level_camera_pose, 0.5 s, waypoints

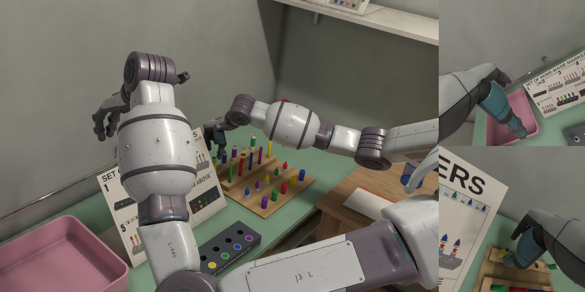R 33 921 1406, 0 100 0, -58 0 82, 28, tips 22 25 153, 22 92 155, 9 54 93. L -192 585 908, 0 100 0, 77 0 -64, 119, tips 22 14 152, 30 -130 154, 6 -130 154. Base. Camera 1050, 3 54 84, 100 -6 0
R508730601500600500442500582028t500500500i500500500m500500500 L452646477500600500577500436119t500500500i500500500m500500500 B500500500

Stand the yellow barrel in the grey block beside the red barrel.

R509740601500600500443500582015t499508500i502487500
